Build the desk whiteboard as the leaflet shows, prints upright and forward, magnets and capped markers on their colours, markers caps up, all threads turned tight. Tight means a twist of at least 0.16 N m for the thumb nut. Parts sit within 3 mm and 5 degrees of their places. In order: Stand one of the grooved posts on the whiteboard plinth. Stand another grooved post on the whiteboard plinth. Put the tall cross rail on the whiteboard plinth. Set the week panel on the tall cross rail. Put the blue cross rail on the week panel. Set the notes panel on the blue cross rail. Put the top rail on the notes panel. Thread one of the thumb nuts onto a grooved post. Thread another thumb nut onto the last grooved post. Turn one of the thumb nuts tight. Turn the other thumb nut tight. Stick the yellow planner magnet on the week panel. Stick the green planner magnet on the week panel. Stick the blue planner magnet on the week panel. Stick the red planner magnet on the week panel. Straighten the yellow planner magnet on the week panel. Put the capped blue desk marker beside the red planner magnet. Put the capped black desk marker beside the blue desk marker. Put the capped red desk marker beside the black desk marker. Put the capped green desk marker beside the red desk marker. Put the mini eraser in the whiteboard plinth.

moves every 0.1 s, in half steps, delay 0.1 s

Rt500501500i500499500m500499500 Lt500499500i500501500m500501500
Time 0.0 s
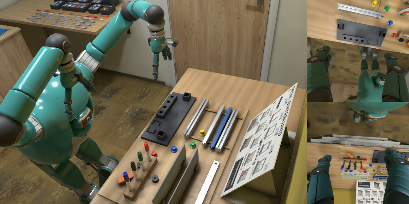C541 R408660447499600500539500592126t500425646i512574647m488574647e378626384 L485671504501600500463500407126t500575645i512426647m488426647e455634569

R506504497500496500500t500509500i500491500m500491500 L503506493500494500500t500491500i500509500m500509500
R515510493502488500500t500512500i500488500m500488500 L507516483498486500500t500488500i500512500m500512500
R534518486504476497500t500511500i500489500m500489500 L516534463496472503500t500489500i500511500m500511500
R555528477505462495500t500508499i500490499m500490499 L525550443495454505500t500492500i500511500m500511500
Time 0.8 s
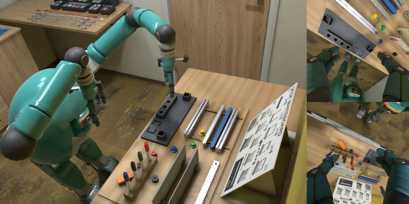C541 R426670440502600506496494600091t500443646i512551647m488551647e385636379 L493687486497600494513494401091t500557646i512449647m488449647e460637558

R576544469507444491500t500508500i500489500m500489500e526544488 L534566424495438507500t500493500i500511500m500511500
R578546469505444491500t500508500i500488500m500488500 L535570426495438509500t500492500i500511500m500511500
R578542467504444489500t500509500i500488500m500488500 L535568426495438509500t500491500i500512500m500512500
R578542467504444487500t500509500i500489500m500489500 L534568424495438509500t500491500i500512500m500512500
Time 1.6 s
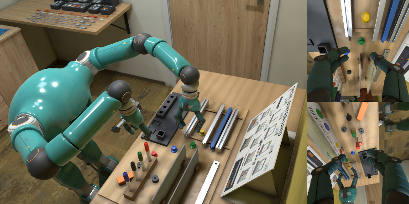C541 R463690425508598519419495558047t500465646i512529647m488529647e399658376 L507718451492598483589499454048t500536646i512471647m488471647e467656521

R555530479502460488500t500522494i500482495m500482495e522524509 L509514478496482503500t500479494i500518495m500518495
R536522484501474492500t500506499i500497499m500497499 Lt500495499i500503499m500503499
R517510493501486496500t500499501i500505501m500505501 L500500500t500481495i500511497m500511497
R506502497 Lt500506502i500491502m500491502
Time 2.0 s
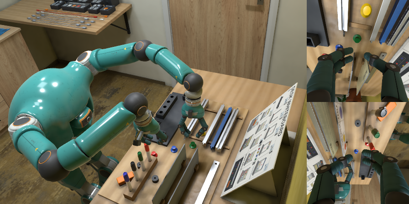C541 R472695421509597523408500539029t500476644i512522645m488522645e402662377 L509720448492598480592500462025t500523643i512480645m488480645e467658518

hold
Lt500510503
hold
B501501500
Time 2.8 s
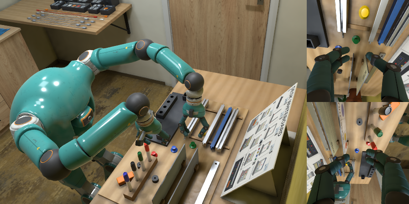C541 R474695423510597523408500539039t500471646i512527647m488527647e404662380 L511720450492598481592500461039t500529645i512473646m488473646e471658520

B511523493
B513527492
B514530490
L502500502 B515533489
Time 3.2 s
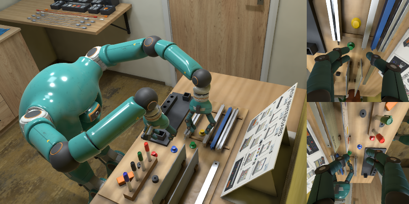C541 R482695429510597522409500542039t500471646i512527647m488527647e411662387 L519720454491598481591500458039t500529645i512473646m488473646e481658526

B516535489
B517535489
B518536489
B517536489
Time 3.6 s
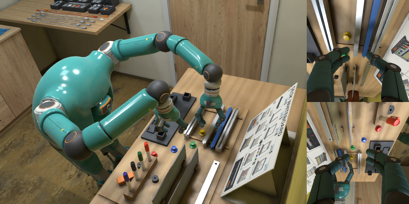C541 R492695436511597522411500545039t500471646i512527647m488527647e420662397 L531720460491598481589500455039t500529645i512473646m488473646e495658533

B516535489
B516533489
B516532490
B514529491
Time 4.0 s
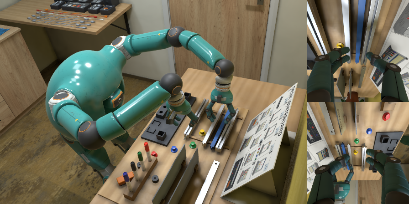C541 R503695443512597522412500548039t500471646i512527647m488527647e429662406 L542720466490598481588500452039t500529645i512473646m488473646e508658540

B512526492
B510522493
B508518494
B506514495
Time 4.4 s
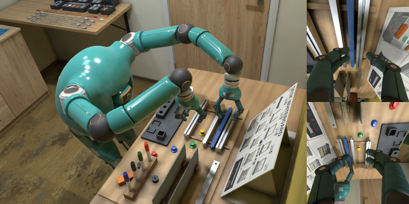C541 R510695447512597521413500550039t500471646i512527647m488527647e435662412 L550720469490598481587500450039t500529645i512473646m488473646e517658544

B505509497
B502504499
hold
hold
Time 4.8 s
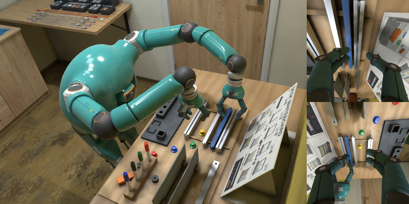C541 R512695448512597521414500550039t500471646i512527647m488527647e437662413 L551720470490598482586500450039t500529645i512473646m488473646e520658545

hold
hold
L500508498t500498500i500501500m500501500
L497514496t500495499i500503500m500503500
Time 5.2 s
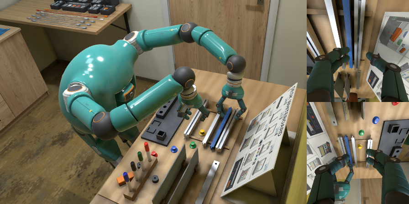C541 R511695448512597521414500550039t500471646i512527647m488527647e436662413 L551720469490598482586500450039t500529645i512473646m488473646e520658545

L497526492t500480493i500515496m500515496
L496538488t500493498i500505499m500505499
L496540488t500481493i500516495m500516495
L499534492t500510504i500494502m500494502
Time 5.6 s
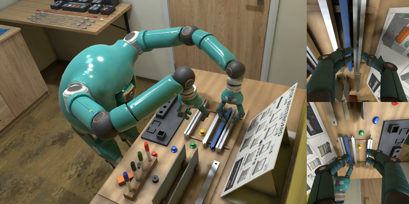C541 R511695448512597521414500550039t500471646i512527647m488527647e436662413 L550728467489598482586500450015t500515642i512482644m488482644e520662543

L503524493498498500500
L507516495
L507516495i500492502
L509520494i500493503
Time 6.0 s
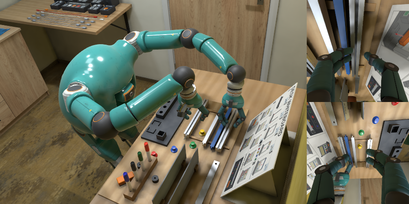C541 R511695448513597521414500550039t500471646i512527647m488527647e436662413 L552730466490598481587500451030t500525646i512479644m488476646e520665541

L507524495i500493504
L506530497i500494504
L506532497i500495505
L504534497
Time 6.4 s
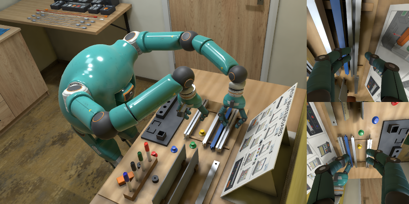C541 R511695448513597521414500550039t500471646i512527647m488527647e436662413 L552730466489598481587500451032t500526646i512476644m488476646e519666539

L504534497
Li500495506
hold
Li500495506
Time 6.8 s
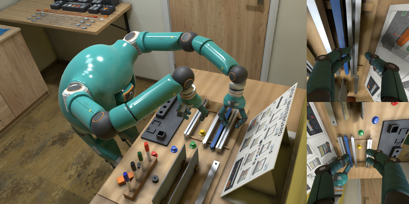C541 R511695448513597521414500550039t500471646i512527647m488527647e436662413 L552730466489598482587501451032t500526646i512476645m488476646e519667539

Li500494506
L502528498i500494506
L502520498
L498512500
L492504503i500493504
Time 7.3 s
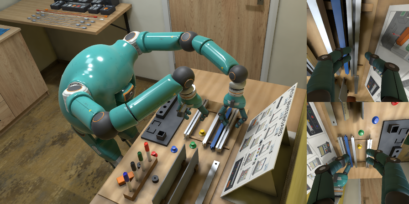C541 R511695448513597521414500550039t500471646i512527647m488527647e436662413 L553729466489598482587501451032t500526646i512477647m488476646e519666539

L488508504
L490512504
L494508503i500501499
L498510502i500503497
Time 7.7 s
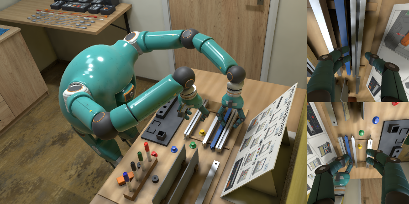C541 R511695448513597521414500550039t500471646i512527647m488527647e436662413 L551730467489598481587500450035t500526646i512470651m488476646e520664542

Li500503497
Li500503497
Li500503498
Li500502498
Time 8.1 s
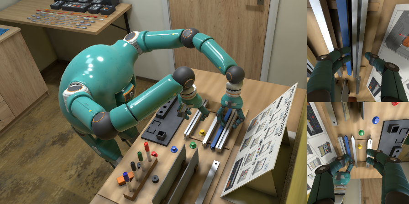C541 R511695448513597521414500550039t500471646i512527647m488527647e436662413 L550731467489598481587500450033t500526646i512474647m488476646e520664543

Li500502499
hold
L500500498502500498500i500500501
L500500498507502495500
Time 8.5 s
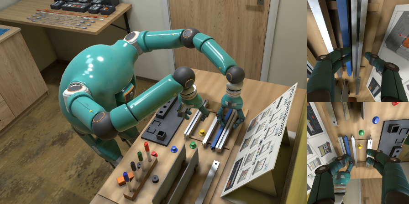C541 R511695448513597521414500550039t500471646i512527647m488527647e436662413 L551731467490598481587499450032t500526646i512476646m488476646e520664542

L498502498513502492500
L497504496515500492500
L498504498515500492500
L498502498509500494500
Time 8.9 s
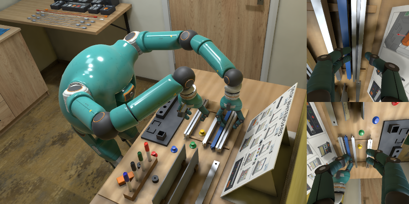C541 R511695448513597521414500550039t500471646i512527647m488527647e436662413 L550732467496600492586499450032t500526646i512476646m488476646e517664537

Li500499501
hold
hold
Li500498500
hold
L500504500
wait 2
Lt500495500i500503501m500503501
Li500504501m500504501
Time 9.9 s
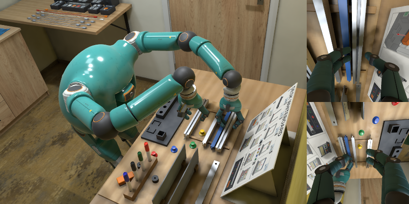C541 R511695448513597521414500550039t500471646i512527647m488527647e436662413 L550732467497600493586499450032t500525646i512476646m488476646e516664536

Lt500495500i500504500m500505500
Lt500495500i500505500m500506500
Lt500495500i500499500m500506500
Lt500497500i500499501m500506500
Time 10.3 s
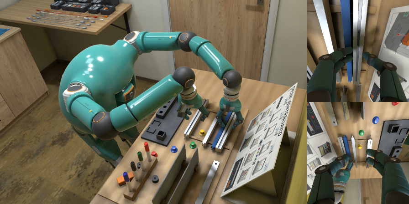C541 R511695448512597521414500550039t500471646i512527647m488527647e436662413 L550732467497600493586499450021t500520646i512481646m488481647e516664536

Lt500497499i500501500m500502499
Lt500494498i500505499m500504498
Lt500490496i500508498m500507497
Lt500490496m500508497
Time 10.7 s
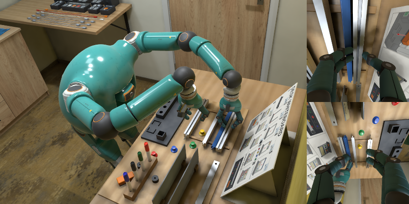C541 R511695448513597521414500550039t500471646i512527647m488527647e436662413 L550732467497600493586499450019t500519646i512482646m488482647e516664536

Lt500489496i500508498m500508497
hold
hold
L502502500
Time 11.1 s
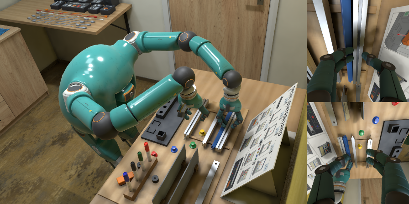C541 R511695448513597521414500550039t500471646i512527647m488527647e436662413 L550732467497600493586499450018t500518645i512482646m488483646e516664536

L506498499t500491497i500507498m500507498
L508498497
L510500496t500495498i500506498m500504499
L511504494502500502500i500503499m500502500
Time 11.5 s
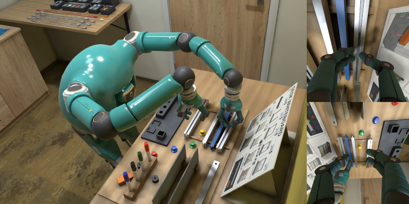C541 R511695448513597521414500550039t500471646i512527647m488527647e436662413 L551731466497600493586499450009t500512643i512485646m488486645e516665535

L511504494
L509504494500500500500i500502500
hold
hold
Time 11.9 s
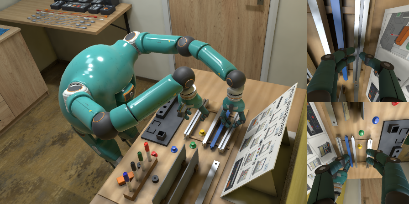C541 R511695448513597521414500550039t500471646i512527647m488527647e436662413 L553731466496600494586500450009t500512643i512485646m488487646e514668532

L500500500
hold
Lt500499500
Lt500498500m500502500
Lt500497499i500502499m500502499
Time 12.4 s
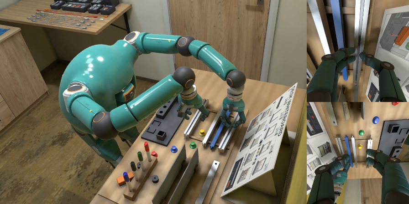C541 R511695448513597521414500550039t500471646i512527647m488527647e436662413 L553731466496600494586500450008t500512644i512486645m488487646e514667532

Lt500498499m500501499
Lt500504500i500497500m500496500
Lt500511502i500491501m500490501
Lt500513502i500489501m500488501
Lt500513502i500491501
Lt500506501
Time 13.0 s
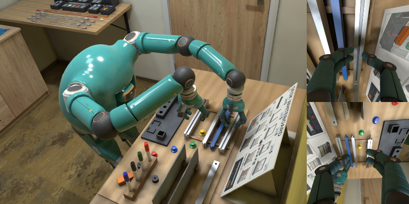C541 R511695448512597521414500550039t500471646i512527647m488527647e436662413 L553731466496600494586500450027t500523645i512478646m488478646e514667532

Lt500502500
hold
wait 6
L502504500498500502500
L502508498494502503500
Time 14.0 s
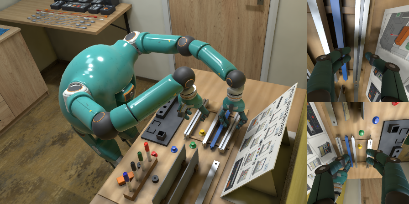C541 R511695448513597521414500550039t500471646i512527647m488527647e436662413 L553731466496600493586500450034t500526645i512475646m488475646e515668532

L502512498490502504500
L502512500487502506500
L502512500485502508500
L502510500489502506500
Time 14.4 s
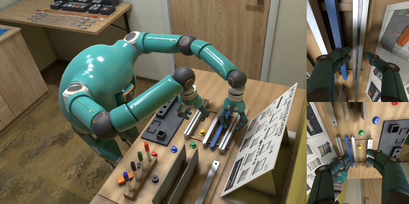C541 R511695448513597521414500550039t500471646i512527647m488527647e436662413 L553733465492599486586499448034t500526645i512475646m488475646e518669536

L500508500492502503500
hold
hold
hold
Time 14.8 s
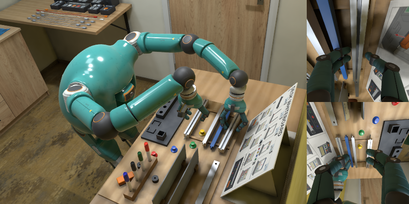C541 R511695448512597521414500550039t500471646i512527647m488527647e436662413 L553735465490598481585499448034t500526645i512475646m488475646e519669538

Lt500497500i500503500m500503500
Lt500495500i500504500m500504500
Lt500495500i500504500m500504500
Lt500495500i500504500m500504500
Lt500495500i500504500m500504500
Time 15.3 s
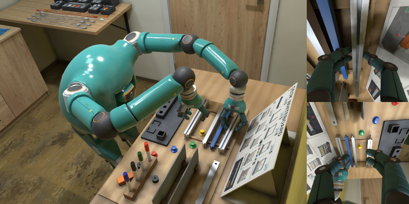C541 R511695448512597521414500550039t500471646i512527647m488527647e436662413 L553735465490598481585499448025t500521645i512479646m488479646e519669538

Lt500495500i500504500m500504500
Lt500499500i500501500m500504500
Lt500492497i500506498m500506498
Lt500482492i500514495m500513495
Lt500474487i500520492m500519492
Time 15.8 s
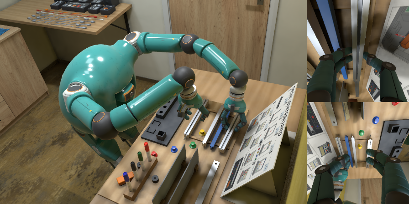C541 R511695448512597521414500550039t500471646i512527647m488527647e436662413 L553735465490598481585499447019t500518645i512482646m488482646e519669538

hold
Lt500475488i500520492m500520492
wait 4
L500498500
hold
hold
L500498500
hold
L500498500
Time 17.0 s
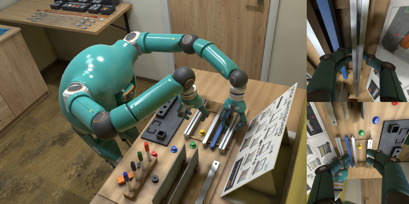C541 R511695448512597521414500550039t500471646i512527647m488527647e436662413 L553734465490598481585499447018t500517645i512482646m488482646e519669538

L500486500
L500470500
L498448502496508499500
L495434505489520498500
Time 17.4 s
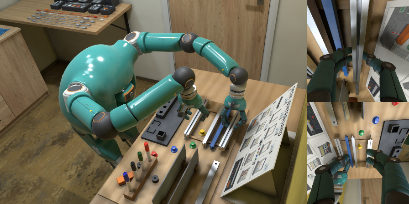C541 R511695448512597521414500550039t500471646i512527647m488527647e436662413 L553728465490597480584498445018t500517645i512482646m488482646e519666539

L489440510483534495500
L484456513477546494500
L484466513474552492500
L484468513474554490500
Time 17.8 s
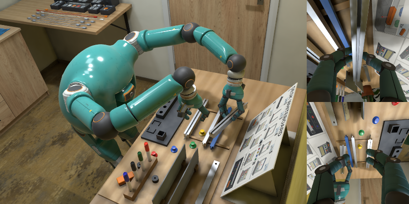C541 R511695448512597521414500550039t500471646i512527647m488527647e436662413 L550717467486594469562483423018t500517645i512482646m488482646e523660551

L482470513474552490500
L480470513474552492500
L476468514474552490500
L470466513472552488500e509498545
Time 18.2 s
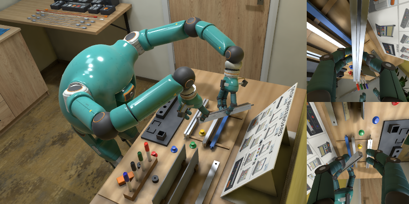C541 R511695448512597521414500550039t500471646i512527647m488527647e436662413 L545710470479588458525463411018t500517645i512482646m488482646e526660562

L462464514469552487500
L456464515471550484500
L448462517469548483500
L442460518467546481500
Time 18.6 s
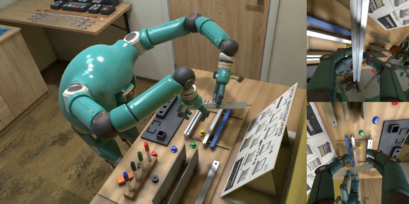C541 R511695448513597521414500550039t500471646i512527647m488527647e436662413 L535702473470580448486442420018t500517645i512482646m488482646e528660574

L434458519467546481500
L426456518466544479500
L422458517466542477500
L420456517464542477500e497500541
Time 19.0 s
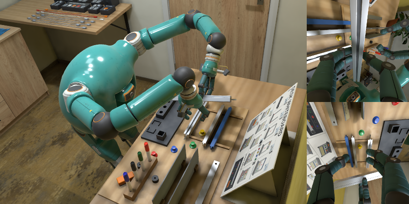C541 R511695448513597521414500550039t500471646i512527647m488527647e436662413 L519692477464571439451430447018t500517645i512482646m488482646e528661585

L417454515464542477500
L417452513464538476500
L416454510461536474500
L416454506461536472500
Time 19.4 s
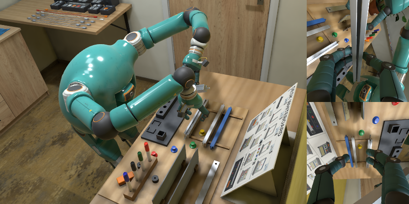C541 R511695448512597521414500550039t500471646i512527647m488527647e436662413 L501682480458560432427433486018t500517645i512482646m488482646e528662593

L420466493459534470500
L430484479459530470500e504510489
L443506461459528470500e509518468
L455524445458528468500
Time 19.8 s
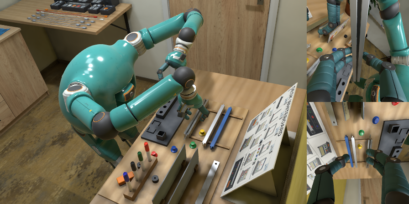C541 R511695448512597521414500550039t500471646i512527647m488527647e436662413 L485678475453548426415454524018t500517645i512482646m488482646e529664590

L463540435459526470500
L471550434461522472500
L482554452472514480500
L490550477486508490500
